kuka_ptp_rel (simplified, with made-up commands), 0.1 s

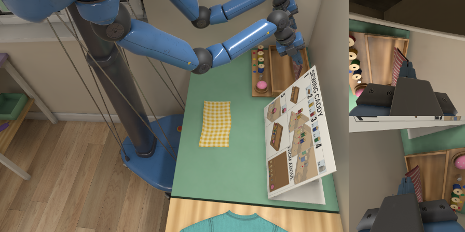R joints -29 37 69 -14 -80 119, 684 62 189, 50 0 -87, -87 0 -50, 2. L joints 8 26 89 4 -85 82, 682 289 190, 50 0 -87, 87 0 50, 2. Torso joints 693. Base. Camera 432 -854 1026, -21 58 -79, 98 15 -15

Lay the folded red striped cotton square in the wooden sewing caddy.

R: PTP_REL {A1 0.78, A2 3.02, A3 -7.02, A4 -0.07, A5 4.38, A6 0.32}
R: GRIP(0.0)
L: PTP_REL {A1 -0.41, A2 2.11, A3 -5.18, A4 -0.53, A5 3.50, A6 0.56}
L: GRIP(0.3)
